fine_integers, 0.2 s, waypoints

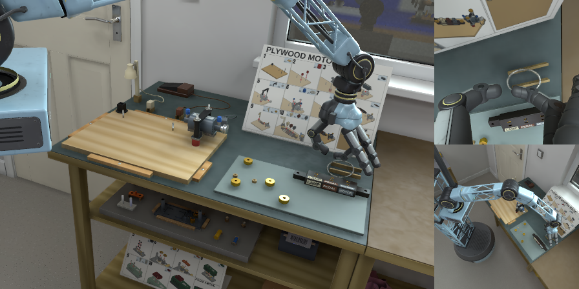R 923 91 34, 0 0 -100, 52 -85 0, 16, tips 0 -21 158, 30 125 157, 0 19 160, -30 125 157. Base. Camera 206 -774 615, 33 81 -48, 94 -33 8
92324,9087,3407,30227,8459,-57,1614,0,-2075,15807,3034,12486,15656,0,1869,16017,-3034,12507,15653,0,0,0

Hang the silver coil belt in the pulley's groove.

92636,8974,3284,30235,8383,59,1551,0,-2065,15819,3034,12396,15664,0,1870,15971,-3034,12498,15662,2,0,0
